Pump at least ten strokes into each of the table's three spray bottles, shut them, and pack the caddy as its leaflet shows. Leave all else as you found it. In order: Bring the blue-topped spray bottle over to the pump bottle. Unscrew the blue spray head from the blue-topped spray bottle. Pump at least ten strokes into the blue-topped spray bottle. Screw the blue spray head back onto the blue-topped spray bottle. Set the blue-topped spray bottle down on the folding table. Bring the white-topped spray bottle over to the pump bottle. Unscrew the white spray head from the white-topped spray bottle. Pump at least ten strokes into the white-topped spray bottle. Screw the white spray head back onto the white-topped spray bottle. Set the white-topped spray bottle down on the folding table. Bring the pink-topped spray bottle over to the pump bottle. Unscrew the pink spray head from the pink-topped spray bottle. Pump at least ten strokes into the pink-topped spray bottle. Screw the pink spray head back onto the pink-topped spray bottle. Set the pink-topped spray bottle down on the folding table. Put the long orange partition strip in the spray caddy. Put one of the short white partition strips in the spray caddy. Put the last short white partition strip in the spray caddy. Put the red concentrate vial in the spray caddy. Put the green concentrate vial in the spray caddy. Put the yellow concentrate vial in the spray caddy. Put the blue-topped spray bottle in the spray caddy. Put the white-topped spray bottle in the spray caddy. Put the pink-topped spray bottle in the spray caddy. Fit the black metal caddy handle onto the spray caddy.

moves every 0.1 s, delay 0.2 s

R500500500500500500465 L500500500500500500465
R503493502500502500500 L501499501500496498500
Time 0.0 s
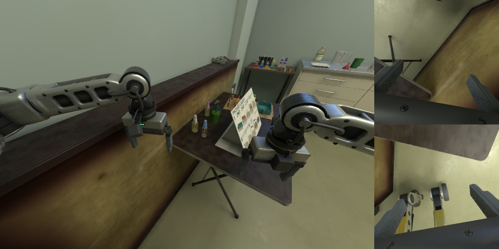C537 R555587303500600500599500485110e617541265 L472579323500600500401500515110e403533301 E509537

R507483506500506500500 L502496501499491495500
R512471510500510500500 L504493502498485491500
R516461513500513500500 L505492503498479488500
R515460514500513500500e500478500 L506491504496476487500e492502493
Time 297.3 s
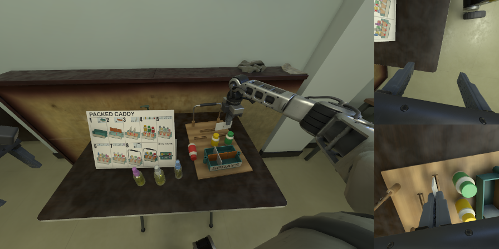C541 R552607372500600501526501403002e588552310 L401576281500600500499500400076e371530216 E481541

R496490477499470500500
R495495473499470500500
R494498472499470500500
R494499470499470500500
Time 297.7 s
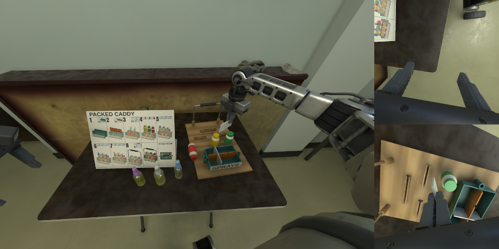C541 R550600363500600501565500424002e594549307 L401576281500600500499500400076e371530216 E481541

R494500470500471500500
R494502471500471500500
R494504472499470500500
R494507474499470500500
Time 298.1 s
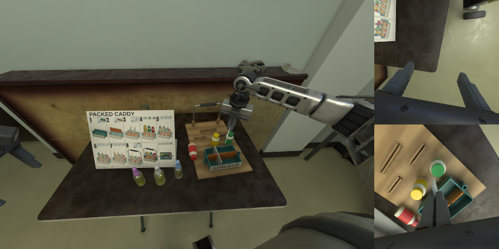C541 R547599350500600501592500461002e600548302 L401576281500600500499500400076e371530216 E481541

R495510478500471500500
R497512484500476500500
R498512491499482500500
R499508496499490500500
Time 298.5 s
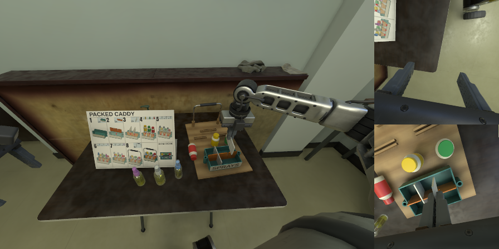C541 R545603339500600501600500505002e604547298 L401576281500600500499500400076e371530216 E481541

hold
hold
hold
hold
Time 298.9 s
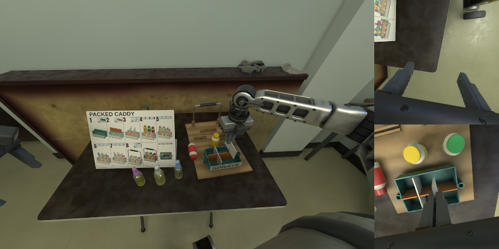C541 R544606337500600500598500518002e605548297 L401576281500600500499500400076e371530216 E481541

hold
hold
hold
hold
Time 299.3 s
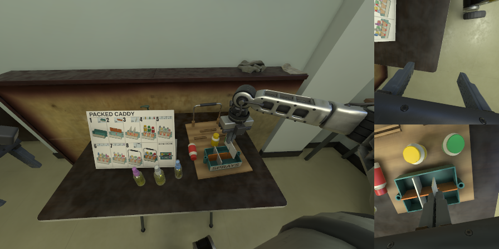C541 R544606338500600500598500518002e605548297 L401576281500600500499500400076e371530216 E481541

hold
hold
hold
hold
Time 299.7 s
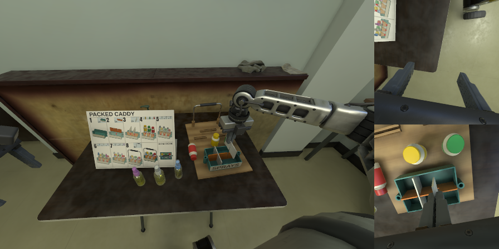C541 R545606338500600500598500517002e605548297 L401576281500600500499500400076e371530216 E481541

hold
hold
R500506500501501500500
R501511500
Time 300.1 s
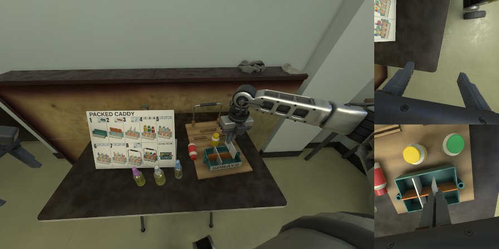C541 R545606338500600500598500517002e605548297 L401576281500600500499500400076e371530216 E481541

R501512499500501500500
R500511500
R500510500
R500510500
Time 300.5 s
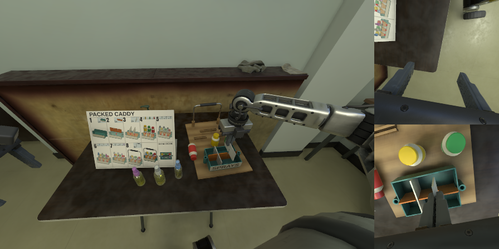C541 R545610337500600501599500516002e605549297 L401576281500600500499500400076e371530216 E481541

R500510500
R500510500
R500510500
R500510500
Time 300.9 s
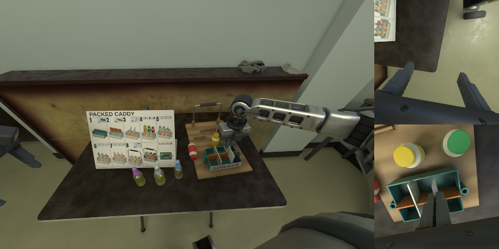C541 R545614338500600501599500516002e604550297 L401576281500600500499500400076e371530216 E481541

R500510500
R500511500
R500512500
R500512500
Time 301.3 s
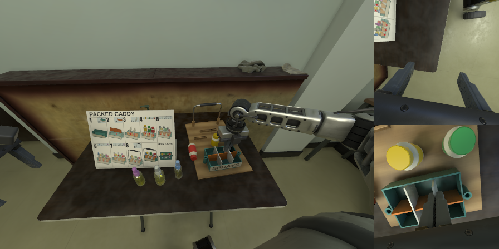C541 R545619338500600500599500516002e604552297 L401576281500600500499500400076e371530216 E481541

R500507500
hold
hold
hold
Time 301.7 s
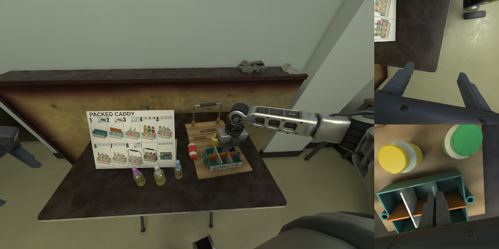C541 R545622338500600500599500516002e603553297 L401576281500600500499500400076e372530216 E481541

hold
R500503500500500500516
hold
hold
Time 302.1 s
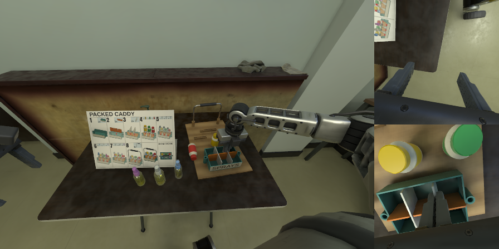C541 R545622338500600500599500516003e603553297 L401576281500600500499500400076e372530216 E481541

hold
hold
hold
hold
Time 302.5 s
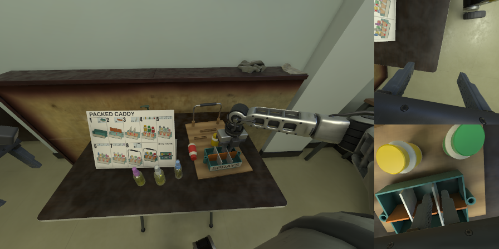C541 R545623338500600500599500516018e603554297 L401576281500600500499500400076e371530216 E481541

hold
hold
hold
hold
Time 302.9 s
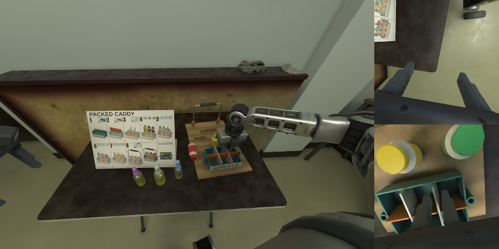C541 R545623338500600500599500516018e603554297 L401576281500600500499500400076e371530216 E481541

hold
hold
hold
hold
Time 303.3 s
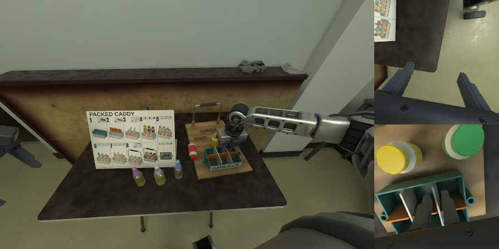C541 R545623338500600500599500516018e603554297 L401576281500600500499500400076e371530216 E481541

hold
hold
hold
hold
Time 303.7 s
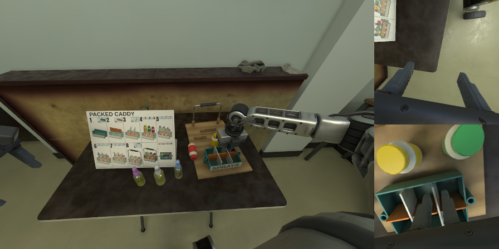C541 R545623338500600500599500516018e603554297 L401576281500600500499500400076e371530216 E481541

hold
hold
hold
hold
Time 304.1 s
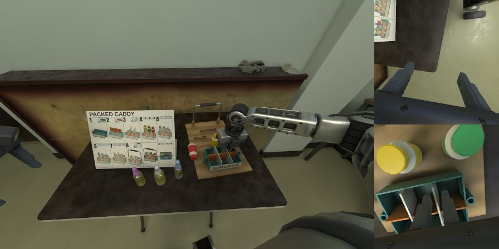C541 R545623338500600500599500516018e603554297 L401576281500600500499500400076e371530216 E481541

hold
hold
hold
hold
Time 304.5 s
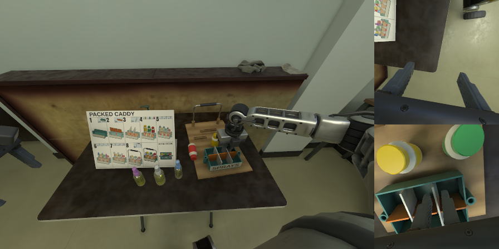C541 R545623338500600500599500516018e603554297 L401576281500600500499500400076e371530216 E481541

hold
hold
hold
hold
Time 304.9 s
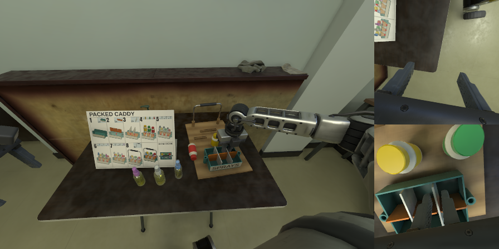C541 R545623338500600500599500516018e603554297 L401576281500600500499500400076e371530216 E481541

hold
hold
hold
hold
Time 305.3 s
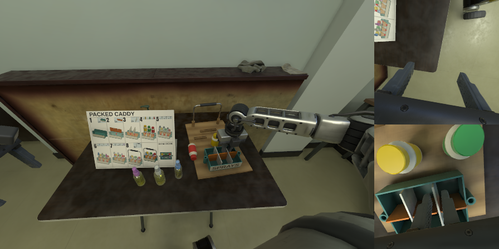C541 R545623338500600500599500516018e603554297 L401576281500600500499500400076e371530216 E481541

hold
hold
hold
hold
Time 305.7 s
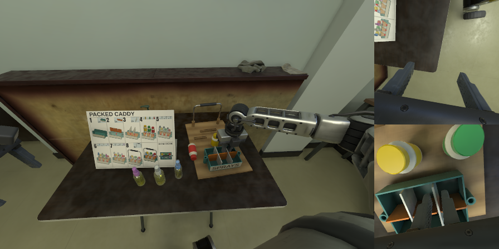C541 R545623338500600500599500516018e603554297 L401576281500600500499500400076e371530216 E481541

hold
hold
hold
hold
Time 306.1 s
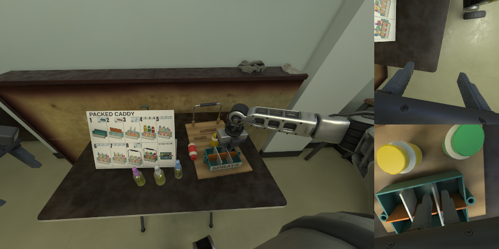C541 R545623338500600500599500516018e603554297 L401576281500600500499500400076e371530216 E481541

hold
hold
hold
hold
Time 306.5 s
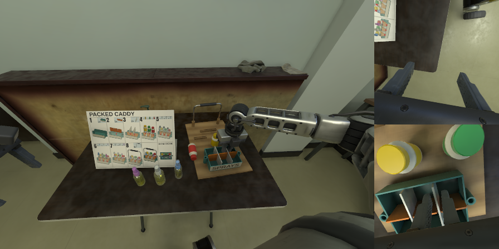C541 R545623338500600500599500516018e603554297 L401576281500600500499500400076e371530216 E481541

hold
hold
hold
hold
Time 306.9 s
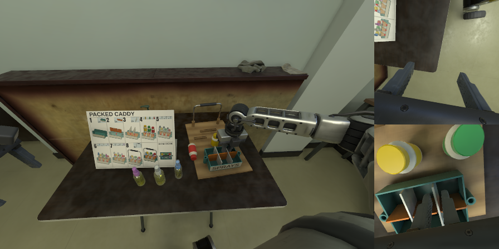C541 R545623338500600500599500516018e603554297 L401576281500600500499500400076e371530216 E481541

hold
hold
hold
hold
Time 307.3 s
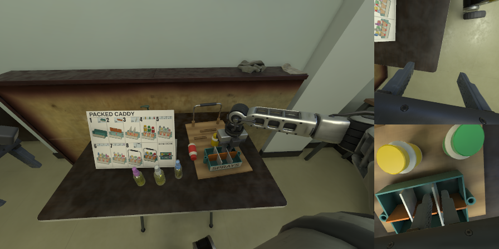C541 R545623338500600500599500516018e603554297 L401576281500600500499500400076e371530216 E481541

hold
hold
hold
hold
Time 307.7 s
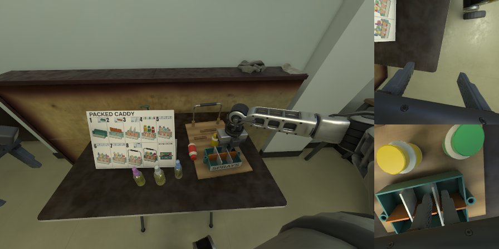C541 R545623338500600500599500516018e603554297 L401576281500600500499500400076e371530216 E481541

hold
hold
hold
hold
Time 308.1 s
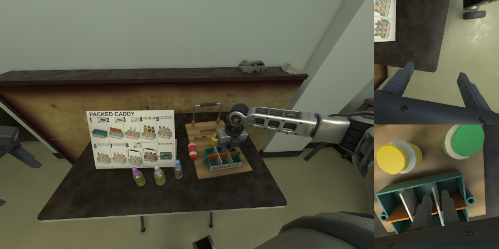C541 R545623338500600500599500516018e603554297 L401576281500600500499500400076e371530216 E481541

hold
hold
hold
hold
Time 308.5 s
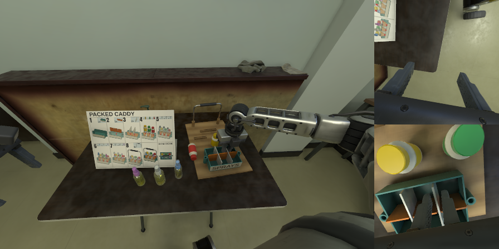C541 R545623338500600500599500516018e603554297 L401576281500600500499500400076e371530216 E481541

hold
hold
hold
hold
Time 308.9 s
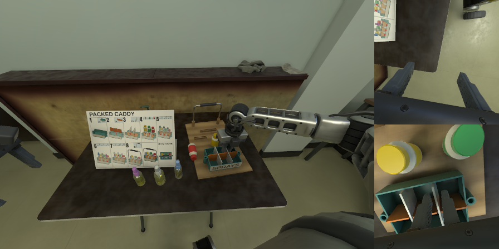C541 R545623338500600500599500516018e603554297 L401576281500600500499500400076e371530216 E481541

hold
hold
hold
hold
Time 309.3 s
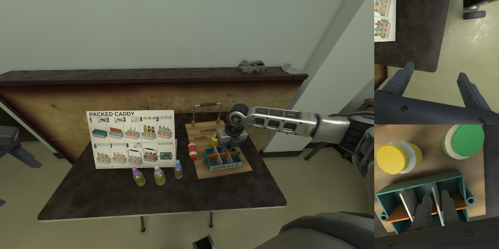C541 R545623338500600500599500516018e603554297 L401576281500600500499500400076e371530216 E481541

hold
hold
hold
hold
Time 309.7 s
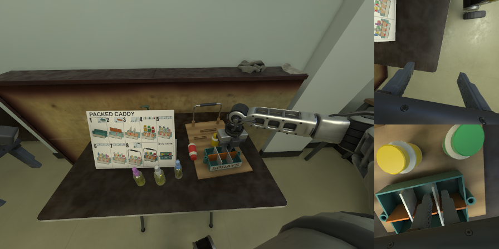C541 R545623338500600500599500516018e603554297 L401576281500600500499500400076e371530216 E481541

hold
hold
hold
hold
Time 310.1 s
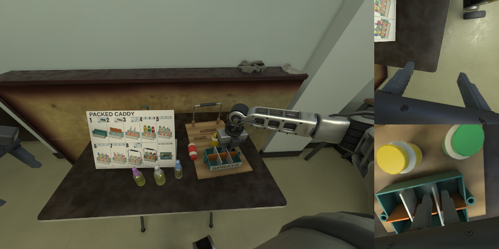C541 R545623338500600500599500516018e603554297 L401576281500600500499500400076e371530216 E481541

hold
hold
hold
hold
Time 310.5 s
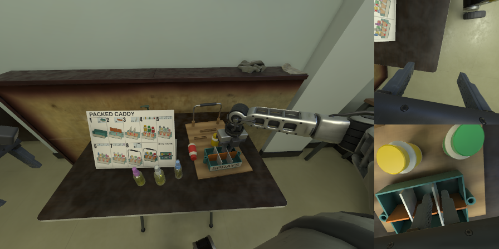C541 R545623338500600500599500516018e603554297 L401576281500600500499500400076e371530216 E481541

hold
hold
hold
R500489500500500500540
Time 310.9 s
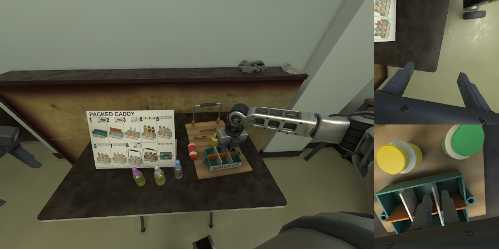C541 R545623338500600500599500516018e603554297 L401576281500600500499500400076e371530216 E481541

R498478499501500500540
R490470498506501501537
R480470498511501502500
R468479496514501501500
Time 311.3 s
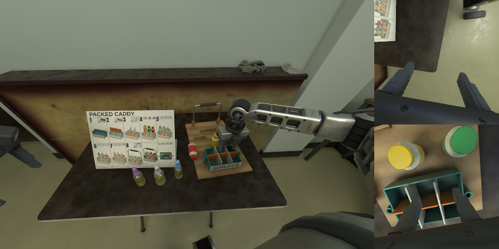C541 R544616337500600502599500516060e604552297 L401576281500600500499500400076e371530216 E481541

R459491493515502501500e485507514
R456497492515502502500
R456499492515501502500
R456503492516501503500
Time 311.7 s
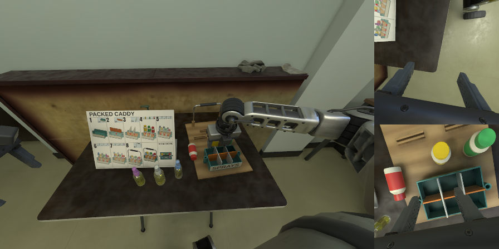C541 R529609335498597524599499513060e600552300 L401576281500600500499500400076e371530216 E481541

R458507493516502503500
R469512495513502502500
R481515497510501502500
R491510499506500501500
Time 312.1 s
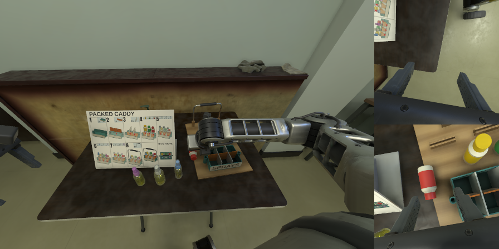C541 R510610332495589546599500511060e587561307 L401576281500600500499500400076e371530216 E481541

R498504500
hold
hold
R500500500
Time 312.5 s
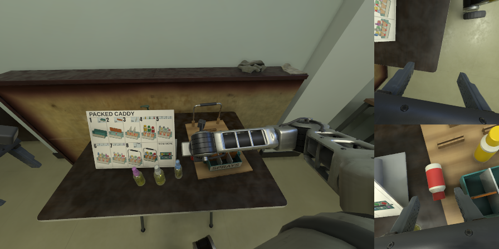C541 R507614332495585552600500510060e582565308 L401576281500600500499500400076e371530216 E481541

hold
hold
hold
hold
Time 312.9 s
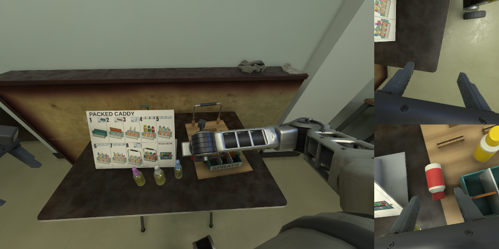C541 R507614332495585552599500510060e582565308 L401576281500600500499500400076e371530216 E481541

hold
hold
hold
hold
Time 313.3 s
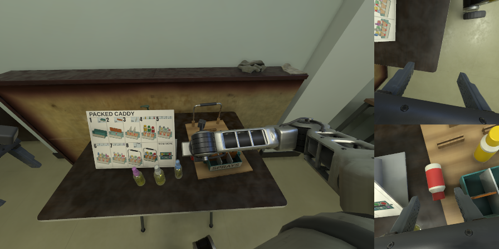C541 R507614332495585552599500510060e582565308 L401576281500600500499500400076e371530216 E481541

hold
hold
hold
hold
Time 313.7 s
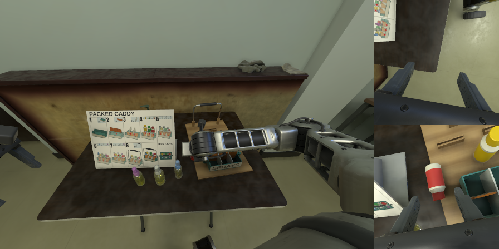C541 R507614332495585552599500510060e582565308 L401576281500600500499500400076e371530216 E481541

hold
hold
hold
R499510506
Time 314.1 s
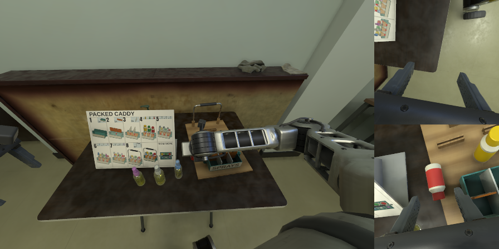C541 R507614332495585552599500510060e582565308 L401576281500600500499500400076e371530216 E481541

R498520511
R498522512
R498519512
R499516510
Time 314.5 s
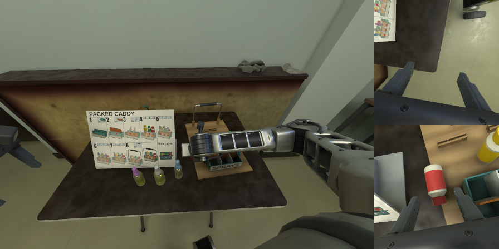C541 R506620335495585552600500510060e581566307 L401576281500600500499500400076e371530216 E481541

R499514508
R499511506
R500507505
R500503502
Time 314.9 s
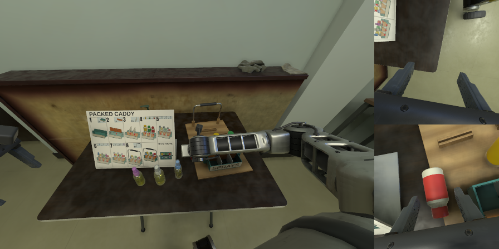C541 R506627339495585552599500510060e580568307 L401576281500600500499500400076e371530216 E481541

hold
R500500500
hold
hold
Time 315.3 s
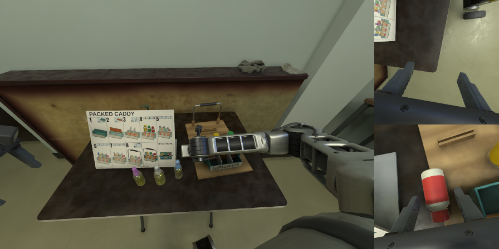C541 R506628340495585552599500510060e580569307 L401576281500600500499500400076e371530216 E481541

hold
R500500500500500500460
R500500500500500500460
R500500500500500500460
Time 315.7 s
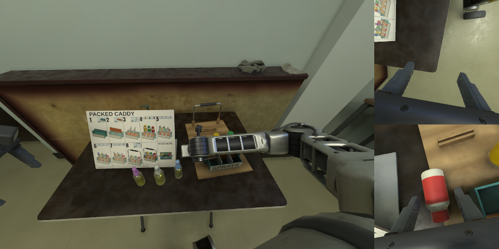C541 R506628340495585552599500510060e580569307 L401576281500600500499500400076e371530216 E481541

R500500500500500500490
R500500500500500500490
R500500500500500500490
hold
